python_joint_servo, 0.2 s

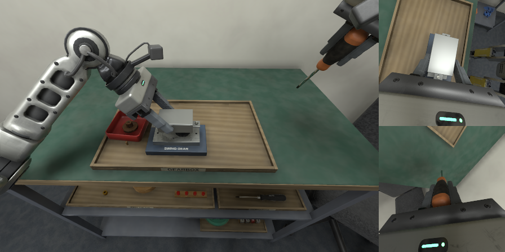R joints 119 61 -92 112 -93 90 -86, 472 -275 239, 49 -6 -87, 62 73 30, 29. L joints 49 34 -35 113 -96 94 -26, 409 72 96, 2 -59 -81, -100 -4 0, 55. Torso joints 362. Base. Head 3 46. Camera 120 5 376, 69 4 -72, 6 -100 0
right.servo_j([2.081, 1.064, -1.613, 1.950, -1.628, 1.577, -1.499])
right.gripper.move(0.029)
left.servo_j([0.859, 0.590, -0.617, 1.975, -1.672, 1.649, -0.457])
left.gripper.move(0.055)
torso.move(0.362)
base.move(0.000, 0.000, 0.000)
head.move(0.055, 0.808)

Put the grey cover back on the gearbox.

right.servo_j([2.082, 1.066, -1.613, 1.953, -1.628, 1.577, -1.498])
right.gripper.move(0.019)
left.servo_j([0.816, 0.601, -0.628, 1.979, -1.696, 1.617, -0.485])
left.gripper.move(0.045)
